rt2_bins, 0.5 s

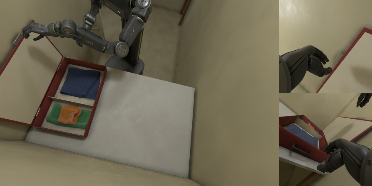R 393 -101 152, 40 7 -91, 90 17 41, 44, tips 12 11 105, 17 67 106, 3 68 105, -11 68 102, -23 69 92. L 664 -63 479, 68 -37 -63, -32 63 -71, 18, tips 13 -24 104, 18 -55 105, 4 -55 105, -10 -56 102, -24 -57 92. Base. Camera 766 642 1097, -33 -14 -93, -62 78 10

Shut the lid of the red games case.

0 128 128 128 128 128 128 117 128 128 128 128 128 128 128 128 128 128 128 128 128 128 128 139 109 124 128 128 128 198 128 128 128 128 128 128 128 128 128 128 128 128 128 128 128 128 128 128
